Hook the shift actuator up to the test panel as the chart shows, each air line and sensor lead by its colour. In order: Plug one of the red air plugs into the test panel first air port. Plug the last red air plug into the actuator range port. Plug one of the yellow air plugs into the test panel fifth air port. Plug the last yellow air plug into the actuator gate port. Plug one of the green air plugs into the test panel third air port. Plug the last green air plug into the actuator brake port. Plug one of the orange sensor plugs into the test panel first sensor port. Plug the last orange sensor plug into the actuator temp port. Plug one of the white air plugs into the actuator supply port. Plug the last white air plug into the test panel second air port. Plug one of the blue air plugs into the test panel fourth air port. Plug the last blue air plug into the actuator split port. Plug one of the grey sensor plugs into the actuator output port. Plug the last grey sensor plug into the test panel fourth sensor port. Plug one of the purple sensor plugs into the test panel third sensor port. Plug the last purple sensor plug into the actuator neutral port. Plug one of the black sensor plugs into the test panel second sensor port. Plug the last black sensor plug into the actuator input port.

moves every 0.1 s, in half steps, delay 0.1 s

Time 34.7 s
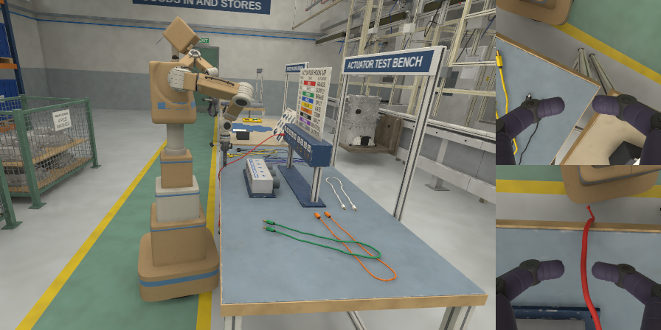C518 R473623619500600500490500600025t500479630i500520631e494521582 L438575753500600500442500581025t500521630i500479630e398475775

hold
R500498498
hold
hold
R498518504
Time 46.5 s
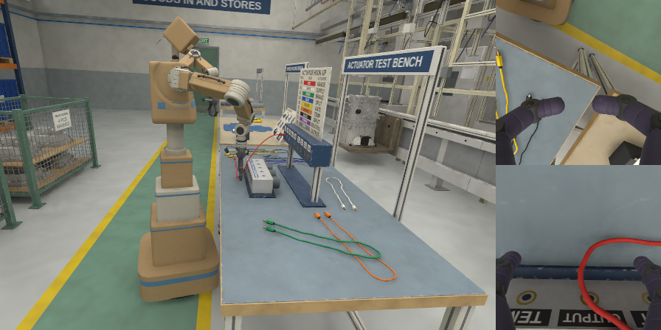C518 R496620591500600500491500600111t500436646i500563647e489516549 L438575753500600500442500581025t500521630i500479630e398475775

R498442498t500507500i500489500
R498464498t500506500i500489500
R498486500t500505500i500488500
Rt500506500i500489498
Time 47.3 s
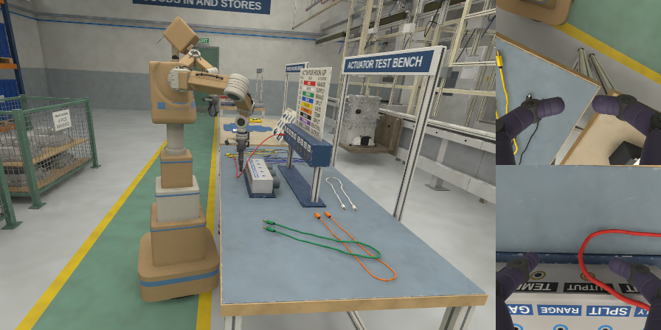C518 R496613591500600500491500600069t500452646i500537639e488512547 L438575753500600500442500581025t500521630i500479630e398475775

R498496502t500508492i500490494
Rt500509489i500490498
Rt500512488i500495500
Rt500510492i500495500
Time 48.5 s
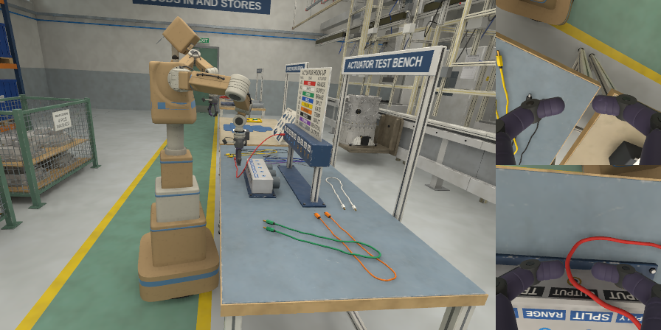C518 R490612598500600501481499598025t500479630i500520630e490512553 L438575753500600500442500581025t500521630i500479630e398475775

R431482589504448498500t500500501e528496588
R435482593506440500500t500501501e521498597
R443482593506434500500i500501500e515498597
R453482598506426498500e509496601
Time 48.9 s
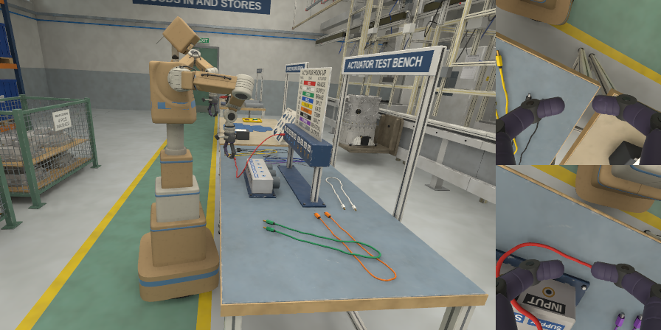C518 R476608618500600505441496581025t500479630i500520631e495511573 L438575753500600500442500581025t500521630i500479630e398475775

R465484596508424496500e501494590
R477486595508424496500e496494580
R491492596508424494500e492494574
R507498594508426494500e489496566
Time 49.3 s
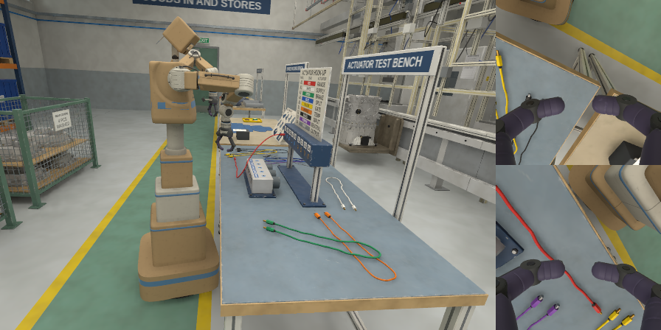C518 R471606637499600509410496543025t500479630i500520631e495510588 L438575753500600500442500581025t500521630i500479630e398474775

R525504591508430492500e487496557
R544512582508440492500
R543512558506458494500
R525506525504480496500
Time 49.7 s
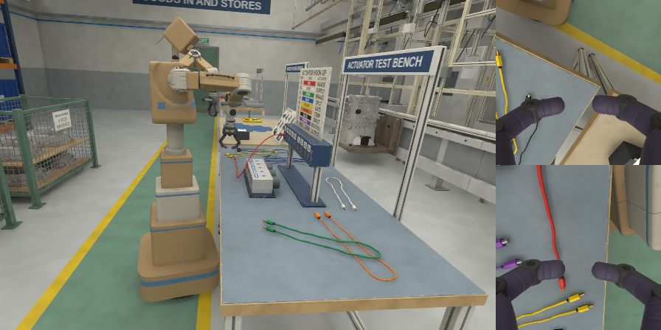C518 R479608657498599513400499493025t500479630i500520631e492510603 L438575754500600500442500581025t500521630i500479630e398475775

hold
hold
hold
hold
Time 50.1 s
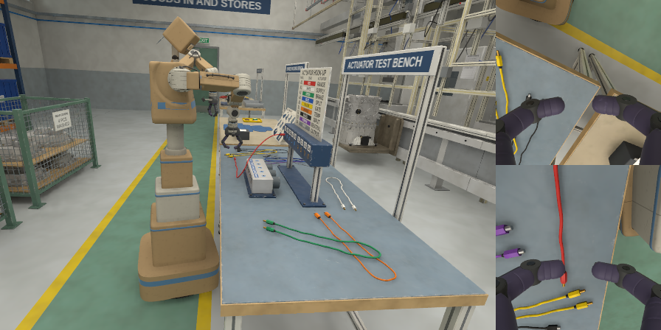C518 R480609658499599514400500491025t500479630i500520631e492511603 L438575753500600500442500581025t500521630i500479630e398474775

hold
R500498496
hold
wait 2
B502504500
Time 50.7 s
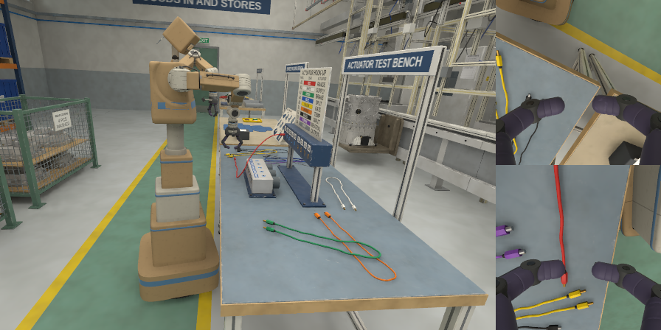C518 R480609657499599514400500491025t500479630i500520631e492511603 L438575753500600500442500581025t500521630i500479630e398475775

B507514500
B513528500
B519540500
R498498508498500500500 B522547500
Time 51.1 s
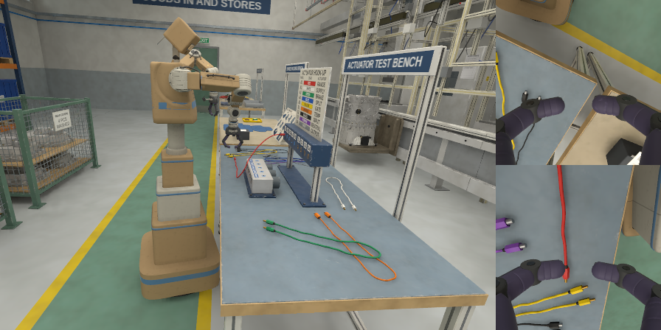C518 R481609663499599515400500492025t500479630i500520631e493511609 L439575759500600501442499581025t500521630i500479630e399475782

B523548500
B520541500
B514529500
B507514500
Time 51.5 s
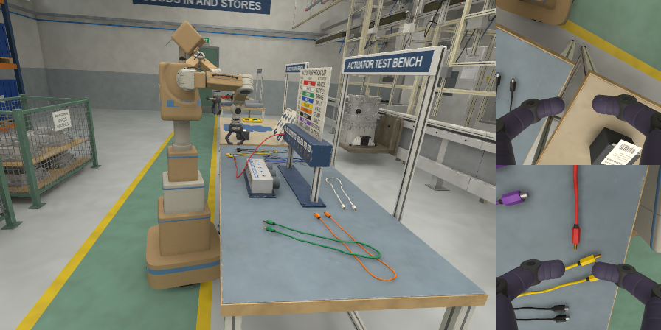C518 R484609687499599513400500491025t500479630i500520631e496511633 L442576783500600500442500581025t500521630i500479630e402474805

hold
hold
hold
hold
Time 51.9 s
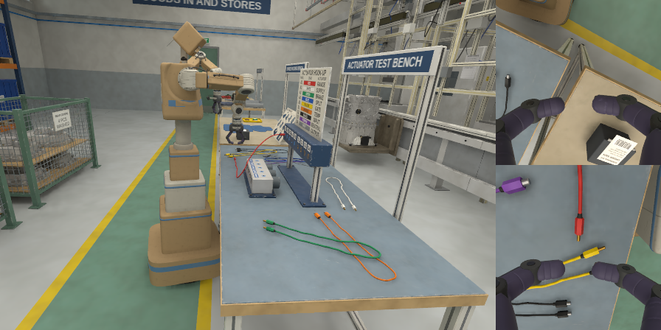C518 R484609687499599514400500492025t500479630i500520631e496510633 L442575783500600501442500581025t500521630i500479630e402474806

hold
hold
hold
R498530492 L498496496
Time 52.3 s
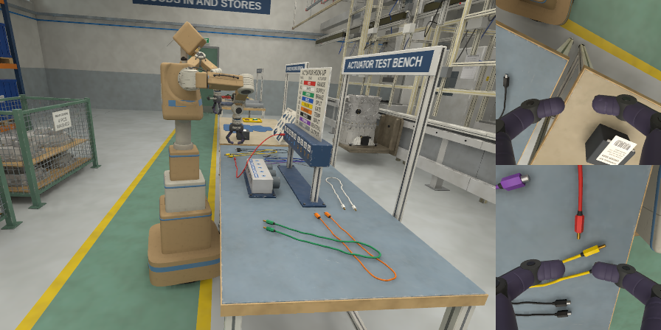C518 R484609689499599514400500491025t500479630i500520631e496511634 L442575785500600500442500581025t500521630i500479630e402475806

R499560490
R496568492
R496560492
R498534492
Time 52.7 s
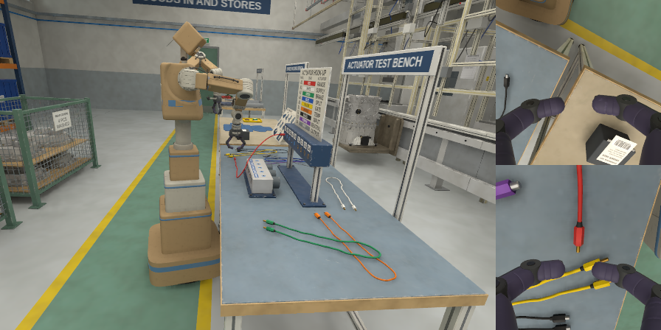C518 R484619687498599513400500492025t500479630i500520631e495518634 L442575785500600500442500581025t500521630i500479630e402475806

R498510496
hold
R498498498
R498500496
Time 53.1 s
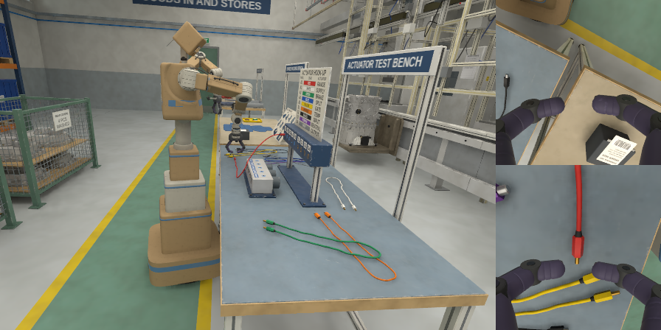C518 R484624687499599514400500492025t500479630i500520631e495522634 L442575785500600500442500581025t500521630i500479630e402475806

R498518496t500502499i500497499
R498538494502502500500t500503500i500497500
R498544496t500502499i500497499
R500538496t500499500i500500501
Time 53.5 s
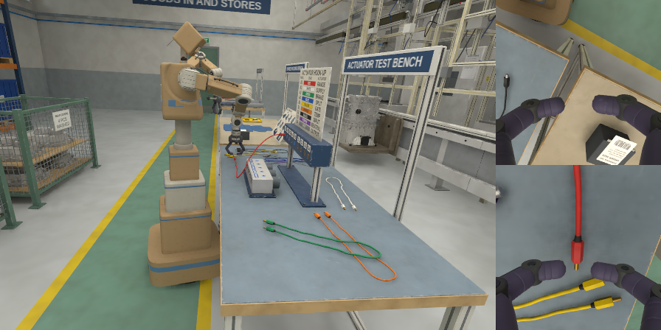C518 R484629686499599514400500492021t500481630i500518630e493527634 L442575785500600500442500581025t500521630i500479630e402475806

R498530498t500501499i500497499
R498524498t500499500i500500501
R498514498t500502500i500497499
Rt500500501i500501501
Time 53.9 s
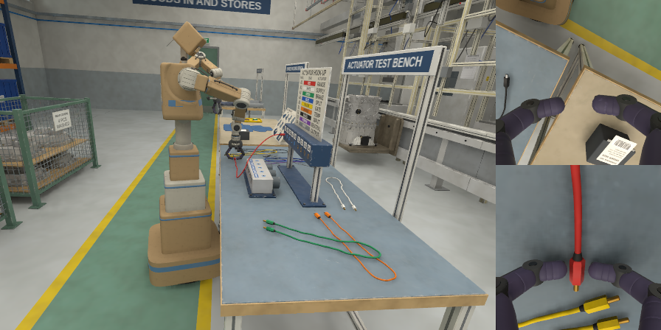C518 R484635686499599514400500492019t500481629i500517630e492530635 L442575785500600500442500581025t500521630i500479630e402475806

hold
Ri500502502
Rt500504502i500497502
Rt500504501
Ri500496501
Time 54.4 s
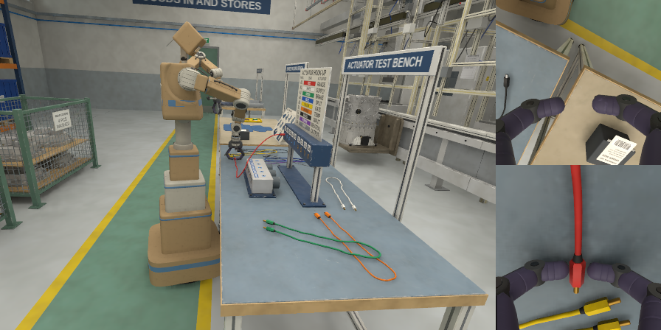C518 R484636686499599515400500492015t500484629i500515630e492530635 L442575785500600500442500581025t500521630i500479630e402475806

Rt500498501i500500501
Rt500502499i500495498
Rt500506497i500489495
Rt500509495i500486492
Rt500508496i500487493
Rt500509496i500486493
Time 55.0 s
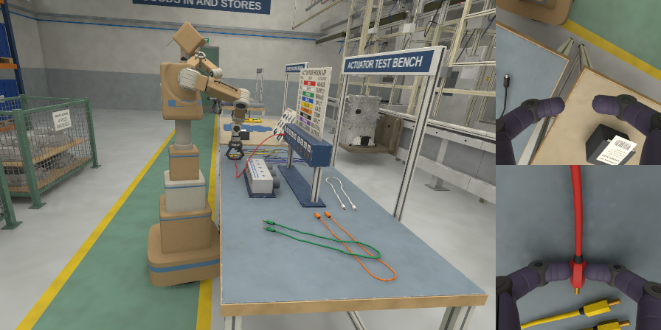C518 R484636686499599515400500492009t500487628i500512629e492531635 L442575785500600500442500581025t500521630i500479630e402475806

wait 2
R500460494t500510495i500483491
R504422492502506500500t500511494i500482490e521446487
R519406483508534496500t500512493i500481489e528440459
R529412473516564497500t500513493e528456431
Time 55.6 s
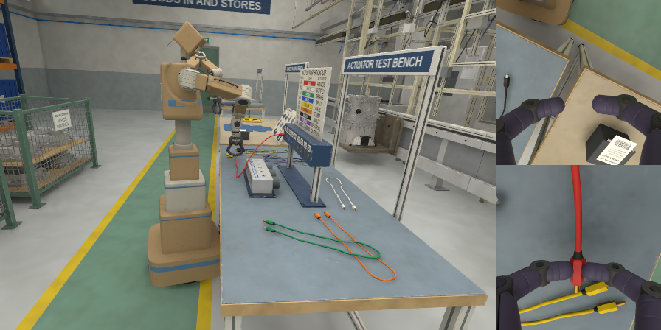C518 R485626686500599516400501497007t500487629i500511629e494525633 L442575785500600500442500581025t500521630i500479630e402475806

R534428468524580497500e522474417
R536440468528584499500
R536448470530582502500
R533454472534580506500
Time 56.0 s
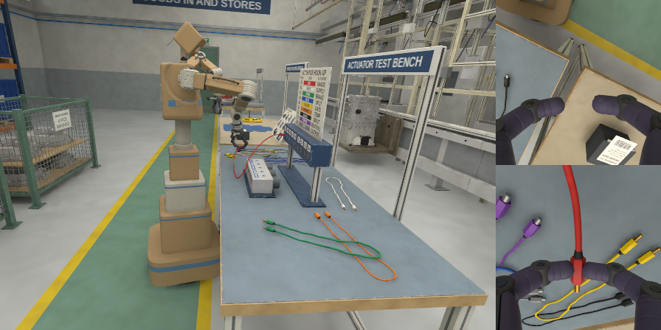C518 R494610679517594530419496558007t500488630i500511630e499518613 L442575784500600500442500581025t500521630i500479630e402475806

R532458472538580508500
R531460472540576510500e490510417
R529462473543574512500e484514415
R529464473547572512500e474520417
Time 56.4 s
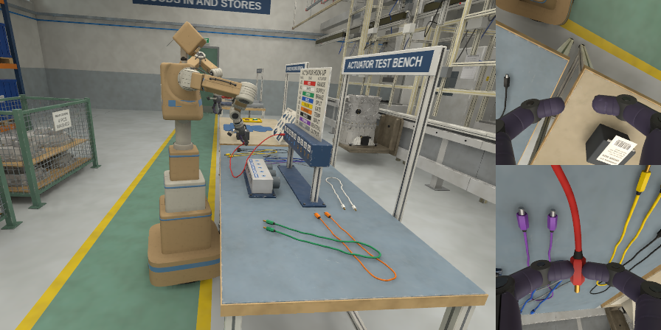C518 R500603675529586541457474586007t500488630i500511630e498520599 L442575784500600500442500581025t500521630i500479630e402475806

R527466473549570517500t500511492i500483489
R525466475551566519500t500512491i500481488
R527464477557566521500
R527464477559562521500
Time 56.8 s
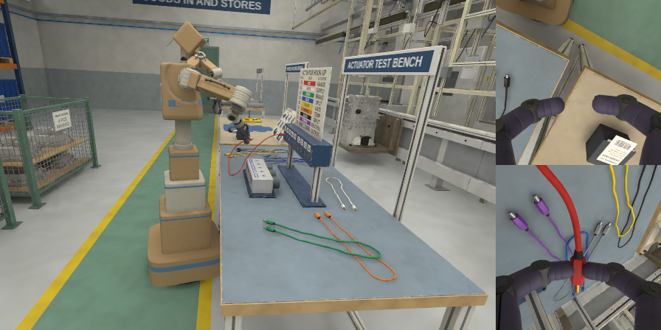C518 R508595669545572553513436576007t500488630i500511630e489526577 L442575784500600500442500581025t500521630i500479630e402475806

R529464475561558523500
R529464475563554523500e453524447
R529464477567550525500
R529464477569546528500
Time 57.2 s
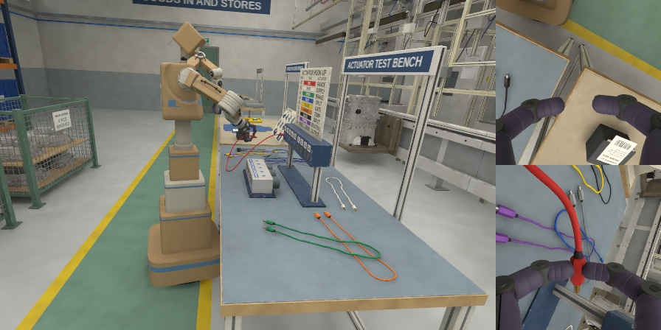C518 R514587664556556561551419528007t500488630i500511630e479531565 L442575784500600500442500581025t500521630i500479630e402475806

R531464478571544528500
R531462476571542530500
R531460476573536530500
R533458476577532530500
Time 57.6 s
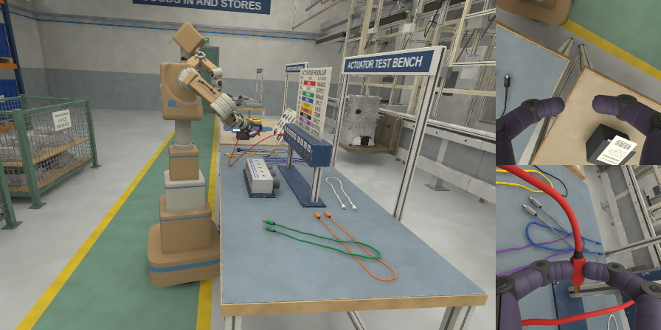C518 R522579659566537566568433470007t500488630i500511630e472534559 L442575784500600500442500581025t500521630i500479630e402475806

R537458474576528532500e489500489
R540454470578524534500
R546446466576518532500
R548444464573514530500
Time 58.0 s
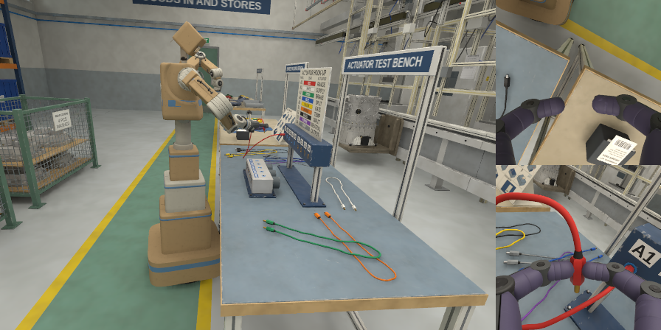C518 R531569653571516568570479432007t500488630i500511630e469533557 L442575784500600500442500581025t500521630i500479630e402475806

R531462476545508520500
R508486492518504507500
R498496500t500509494i500486492
Rt500505496i500491496
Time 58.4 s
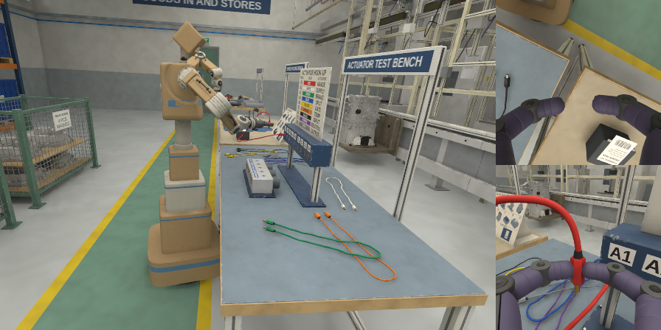C518 R535565650573508568568500427007t500488630i500511630e469533556 L442575784500600500442500581025t500521630i500479630e402475806

Ri500492496
Rt500506496i500491495
R498498502t500506496
R498498504
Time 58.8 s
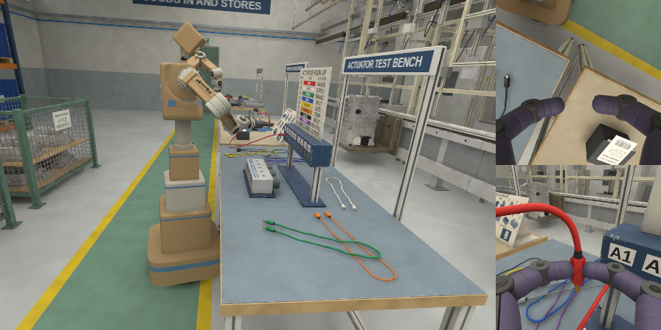C518 R535565650573508568568500427008t500487630i500511631e469533556 L442575784500600500442500581025t500521630i500479630e402475806

hold
hold
hold
hold
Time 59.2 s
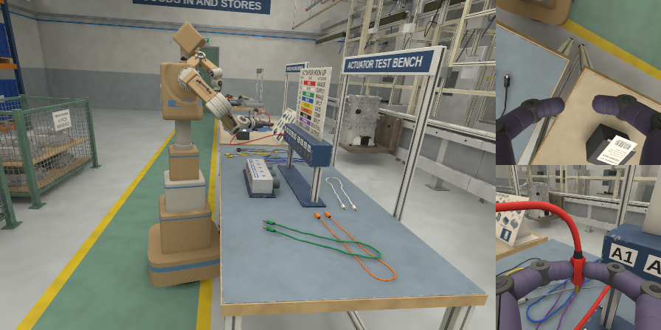C518 R535565650573508568568500427008t500487630i500511631e469533556 L442575784500600500442500581025t500521630i500479630e402475806

hold
hold
hold
B501494494
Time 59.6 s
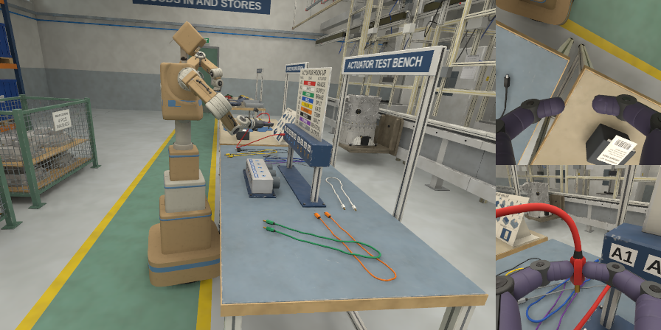C518 R535565650573508568568500427008t500487630i500511631e469533556 L442575784500600500442500581025t500521630i500479630e402475806

B501481482
B502466468
B502454456
R500500488 B502448450
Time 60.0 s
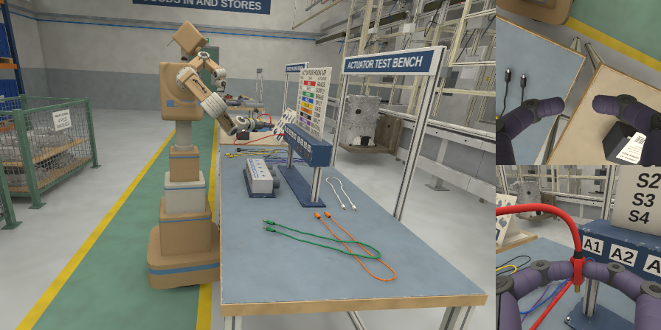C518 R537564633577508563563499422008t500487630i500511631e465533546 L453575773500600500447500585025t500521630i500479630e412474799

B502449452
B502456458
B501470471
B501486486
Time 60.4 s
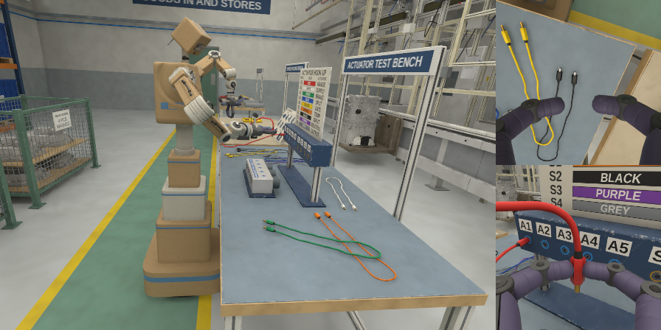C518 R536565594585508552552500415008t500488630i500511631e454533519 L471575744500600501459499591025t500521630i500479630e435475777

hold
hold
hold
hold
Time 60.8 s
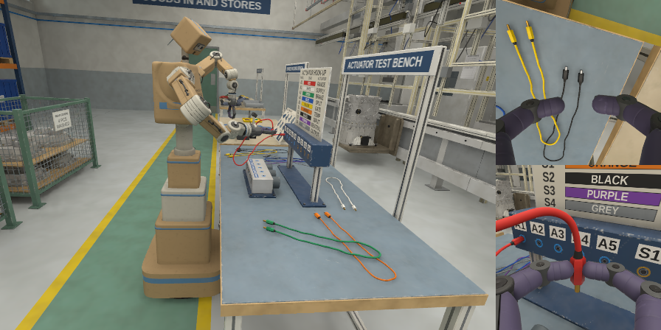C518 R536564593586508551551499414008t500487630i500511631e451533514 L473576744500600500460500592025t500521630i500479630e438475773

hold
hold
hold
hold
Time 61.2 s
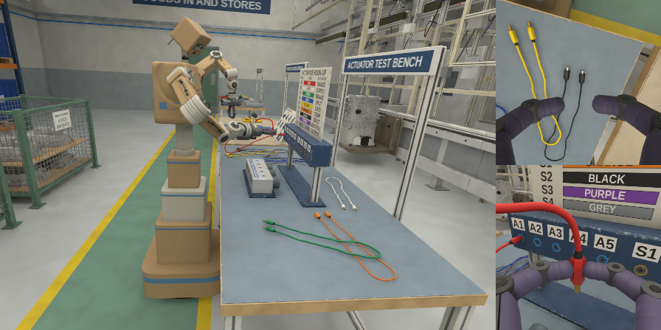C518 R536565592586508551551500414008t500487630i500511631e451533514 L473575743500600500460500592025t500521630i500479630e439475773

hold
hold
hold
hold
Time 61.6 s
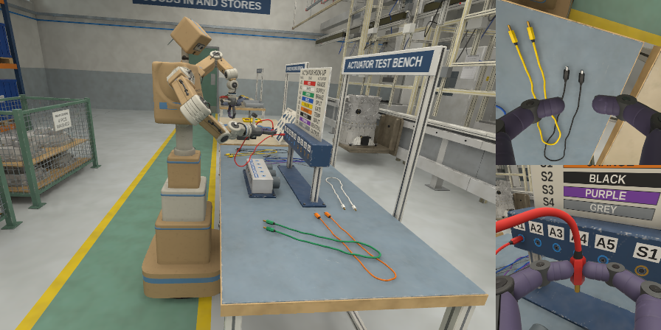C518 R536565592586508551551500414008t500487630i500511631e451533514 L473575743500600500460500592025t500521630i500479630e439475773

hold
hold
hold
hold
